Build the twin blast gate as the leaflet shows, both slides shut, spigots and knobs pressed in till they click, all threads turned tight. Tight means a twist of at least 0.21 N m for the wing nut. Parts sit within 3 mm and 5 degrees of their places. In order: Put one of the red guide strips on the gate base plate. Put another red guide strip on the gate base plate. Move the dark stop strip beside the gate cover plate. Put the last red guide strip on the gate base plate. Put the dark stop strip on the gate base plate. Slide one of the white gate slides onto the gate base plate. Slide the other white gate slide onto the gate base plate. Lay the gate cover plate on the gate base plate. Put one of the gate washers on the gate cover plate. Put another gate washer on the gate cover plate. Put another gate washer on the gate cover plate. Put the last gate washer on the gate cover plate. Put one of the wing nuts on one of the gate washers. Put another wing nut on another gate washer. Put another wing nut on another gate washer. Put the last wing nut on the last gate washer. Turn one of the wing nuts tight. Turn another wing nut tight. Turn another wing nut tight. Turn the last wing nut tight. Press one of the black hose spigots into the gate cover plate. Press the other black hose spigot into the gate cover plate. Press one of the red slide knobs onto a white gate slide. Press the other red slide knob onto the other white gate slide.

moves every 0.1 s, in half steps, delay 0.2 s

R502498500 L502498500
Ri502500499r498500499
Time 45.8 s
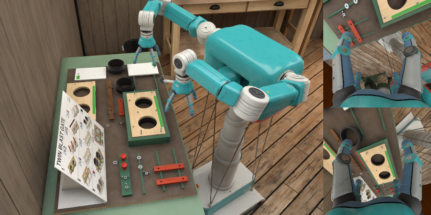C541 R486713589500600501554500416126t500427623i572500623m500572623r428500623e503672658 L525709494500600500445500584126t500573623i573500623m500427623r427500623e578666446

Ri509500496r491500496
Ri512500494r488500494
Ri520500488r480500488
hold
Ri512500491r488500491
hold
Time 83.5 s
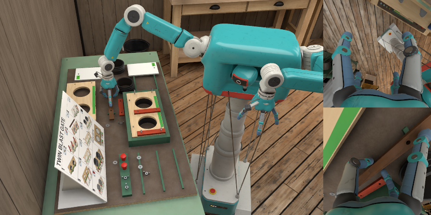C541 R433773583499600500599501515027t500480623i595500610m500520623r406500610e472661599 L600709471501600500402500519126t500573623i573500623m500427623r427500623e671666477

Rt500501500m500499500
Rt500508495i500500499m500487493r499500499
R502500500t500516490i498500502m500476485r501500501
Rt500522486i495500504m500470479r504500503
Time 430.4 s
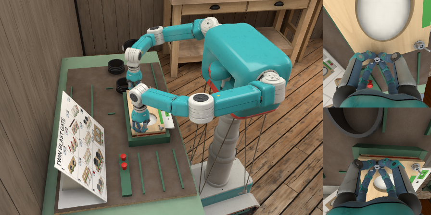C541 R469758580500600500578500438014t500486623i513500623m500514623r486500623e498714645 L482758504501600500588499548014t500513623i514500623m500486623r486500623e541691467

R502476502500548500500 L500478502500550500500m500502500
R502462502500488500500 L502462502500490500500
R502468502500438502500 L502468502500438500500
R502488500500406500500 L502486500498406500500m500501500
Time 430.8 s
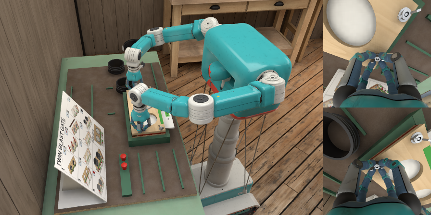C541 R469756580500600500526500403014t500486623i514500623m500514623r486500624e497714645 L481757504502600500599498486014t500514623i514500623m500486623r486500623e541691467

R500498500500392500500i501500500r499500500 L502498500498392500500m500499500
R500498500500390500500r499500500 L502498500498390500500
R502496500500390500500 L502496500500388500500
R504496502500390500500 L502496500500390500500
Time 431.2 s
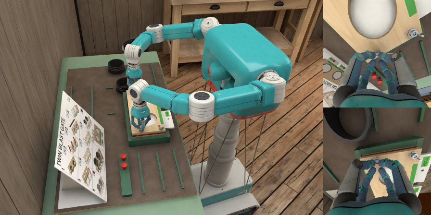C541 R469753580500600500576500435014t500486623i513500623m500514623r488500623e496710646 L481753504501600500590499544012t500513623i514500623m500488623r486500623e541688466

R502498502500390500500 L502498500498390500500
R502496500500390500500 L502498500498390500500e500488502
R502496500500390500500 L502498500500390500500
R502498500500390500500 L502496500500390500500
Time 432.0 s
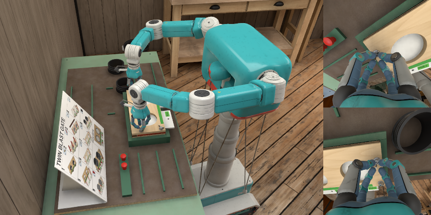C541 R469753580500600500561500579014t500486623i514500623m500514623r487500623e495704647 L481753504501600500451500587013t500513623i514500623m500487623r486500623e541685467

R502498500500390498500 L502496502498390500500
R502498500500390500500 L502496500500390500500
R502496500500388500500 L502498500500388500500
R502496500500390500500 L502498500498390500500
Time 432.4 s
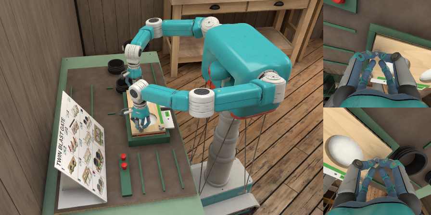C541 R469753580500600500485500599014t500486623i514500623m500514623r487500623e495702647 L481753504501600500403501525013t500513623i514500623m500487623r486500623e541684467

R500496502500390500500 L502496500498390500500
R500498502500390500500 L502496500498390500500
R502498500500390500500 L502496500500390500500e498486506
R502496500500390500500 L502498502500390500500
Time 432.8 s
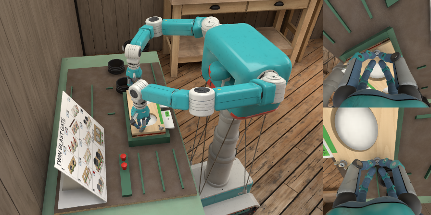C541 R469753580500600499418500557014t500486623i514500623m500514623r487500623e495700647 L481753504501600500415501447013t500513623i514500623m500487623r486500623e541683468

R502496500500390500500 L502498502500390500500
R502498500500398500500 L502496502500398500500
R502498500502434500500 L502496500500434498500
R502496500502474500500
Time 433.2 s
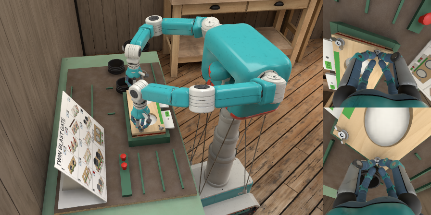C541 R469752580500600499402500480014t500486623i514500623m500514623r487500623e495699647 L481753504501600500480500402013t500513623i514500623m500487623r486500623e541680469

R502496500500496500500 L502498500500496500500
hold
hold
R502516500500502500500 L502516500500504500500
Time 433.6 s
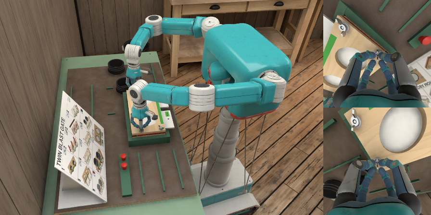C541 R469753580500600500412500452014t500486623i514500623m500514623r487500623e495698647 L481753504501600500510500400013t500513623i514500623m500487623r486500623e541679469

R502534500500512500500 L502532500500514500500
R502526502500544500500 L502526500500546500500
R502508502500578500500 L502506502500580502500
R502498502500596502500 L504498502500596502500
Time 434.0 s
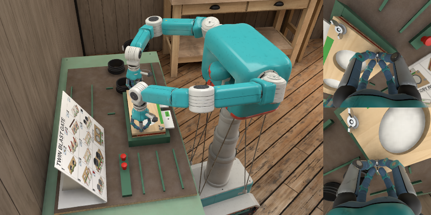C541 R469756580500600500410500455014t500486623i514500623m500514623r487500623e495700647 L482757504502600500506500400013t500513623i514500623m500487623r486500623e541682469

R502498502500598502500m500499500 L502496502500598500500
R502498502500600500500i499500499r502500499e504516502 L502496502500598500500r501500500
R502498502500598500500t500504498i493500497m500494497r507500497 L502498502502598500500
R502498500500598500500t500508496i488500494m500489494r512500494 L502498500502600500500i499500500
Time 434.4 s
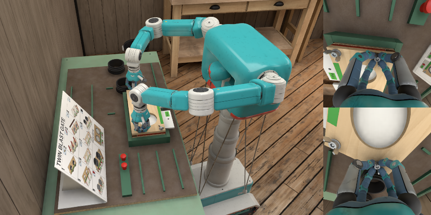C541 R469758580500600500402500518015t500486623i514500623m500514623r487500623e495702647 L481758504501600500444501417013t500513623i514500623m500487623r486500623e541684469

R502498500500598502500t500509496i487500493m500487493r513500493 L502498500502598500500r501500500
R502496500500598502500t500504498i492500496m500492496r508500496 L502496500500598502500i498500500
R502492500500590500500m500493497 L502494500500590502500r501500500
R502476502498542500500i493500497m500494497 L502478502500542500500i498500499
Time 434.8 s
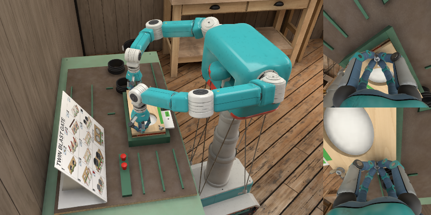C541 R469758580500600500438500578010t500488622i511500622m500512622r489500622e496705647 L481758504502600500403502474013t500513623i514500624m500487623r486500623e541686468

R502462502498486500500 L500464502500486500500r502500499
R502466500500434502500t500504498m500493497 L502468502500434500500
R502486500502400500500t500500501i501500501m500499500r499500501 L502484500500400500500r501500500
R502498500500386500500t500496502i507500503m500505502r492500503 L500498498498386500500i500500499r499500500
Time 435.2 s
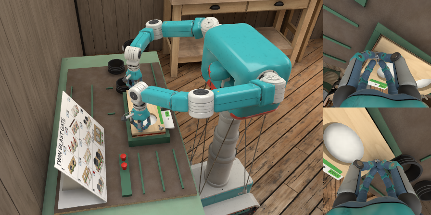C541 R469754580500600499465501594006t500490621i507500620m500509621r494500620e495704647 L481755504502600500400502506013t500513623i514500624m500487623r486500623e541684468

R502498500500384500500m500504502r493500503 L500498500498384500500i501500500r499500500
R502496502500382500500 L504496502498382500500
R502496500500384500500t500499501m500502501 L504496500500384500500
R502498500500384500500 L502498500500384500500
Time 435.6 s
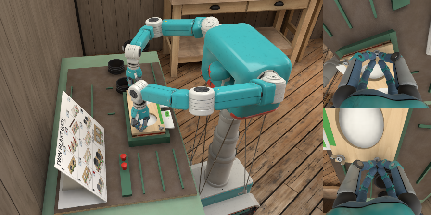C541 R469753580500600500409500542011t500487622i511500622m500512622r489500622e495701647 L481753504501600500425501433013t500513623i513500622m500487623r487500623e541682468

R502498500500392500500 L502498500498392498500e498488510
R502496502500430500500 L502496502498430500500
L502496502500474500500
L502498500
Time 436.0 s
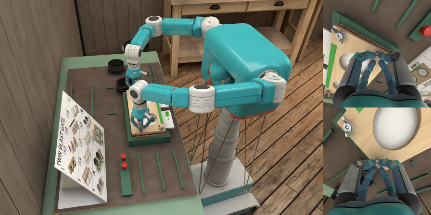C541 R469753580500600499408499460014t500486623i513500623m500513623r487500623e495699647 L482753504502600500500500400013t500513623i513500623m500487623r486500623e541680469

R502498498500500500500
R502500500 L502500500
R502516500500506500500 L502516500500506500500
R502532500500516500500 L502530500500516500500
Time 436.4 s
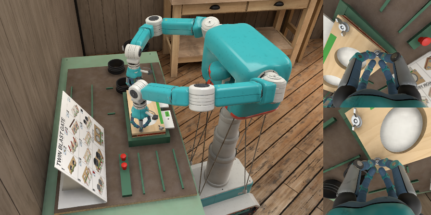C541 R469753580500600499413499450014t500486623i513500623m500513623r487500623e495699647 L481753504502600500511500401013t500513623i513500623m500487623r486500623e541679469

R502526500500548500500 L502524502500548502500
R500506502500582500500 L502506500500580502500
R502496502500598500500 L502498502502596500500
R502496500500602500500 L502498502502600500500
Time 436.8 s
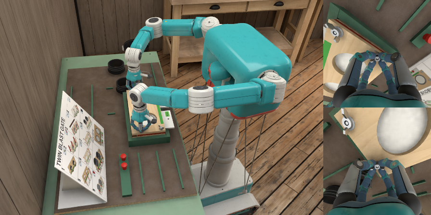C541 R469758580500600499406500465014t500486623i513500623m500514623r487500623e495702647 L481758504502600500494500400013t500513623i513500623m500487623r486500623e540682469

R502498500500602500500 L502498502502600500500
R502496500500602500500i499500500 L502498502500592502500
R502496500500602502500e502514498 L500498502500560502500
R502498500500594502500
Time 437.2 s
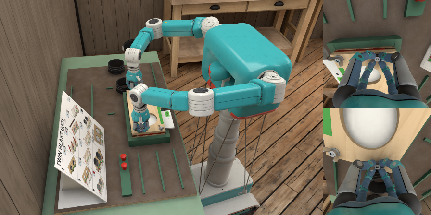C541 R469758580500600500407500537014t500486623i514500623m500514623r486500623e495704647 L482758504502600500430501429014t500514623i513500623m500487623r486500623e541684468

R502498502500558500500
R502496502500522500500 L502496502500500500500
hold
hold
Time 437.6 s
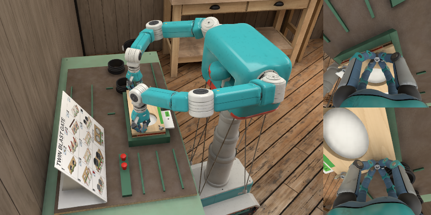C541 R469758580500600500446500584014t500486623i514500623m500514623r486500623e496706647 L481758504501600500414501449014t500513623i514500623m500486623r486500623e541685468

Rt500505500i494500500m500496501r505500500 Li497500500m500504500r504500500
Li496500500m500505500
Rt500506500i493500499m500495500r506500500 Lm500501500r505500500
Rt500503498i494500497m500495497r506500497 Lt500499499i499500499m500502498r502500499
Rt500508495i486500492m500487493r513500493 Lt500493497i491500495m500509495r508500495
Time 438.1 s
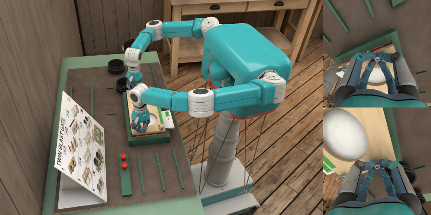C541 R469757580500600500447500585011t500488624i513500625m500512624r487500624e496706647 L482758504501600500414501449013t500514623i513500623m500488624r488500623e541685468

Rt500513491i479500487m500481488r519500487 Lt500488494i484500490m500517490r515500490
R502498500500506500500t500515491i478500486m500480487r520500487 L502498502500504500500t500486492i481500488m500520488r519500488
R502498500500530500500 L502498502500528500500t500488493m500519489
R502498500500556500500 L502496502500554500500
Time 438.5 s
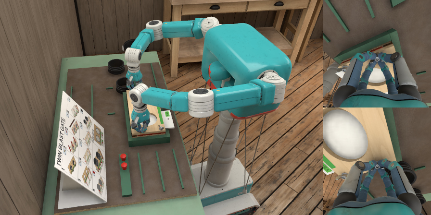C541 R469758580500600500447500585008t500489623i512500624m500511623r489500623e496706647 L482758504501600500414501449010t500512623i512500623m500489623r489500623e541685468

R502498502500570500500 L502498502500568500500m500518489
R502498502500572500500r519500488 L502498502502570500500
R502498502500572500500 L502498502502570500500
R502498502500572500500 L500498502500568502500
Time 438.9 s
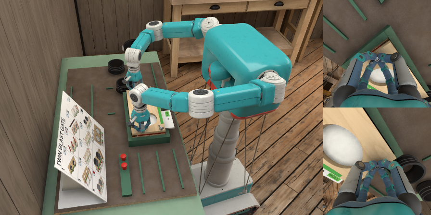C541 R469758580500600500479500598008t500490623i511500624m500511623r489500623e496707647 L482758504502600500402501479008t500511622i511500622m500490622r490500622e541686468

R502498502500574502500 L502498502500570502500
R502498502500572502500 L502498502502570500500
R502498500500572500500 L502498502502570500500
R502498500500574500500 L502498502500570500500
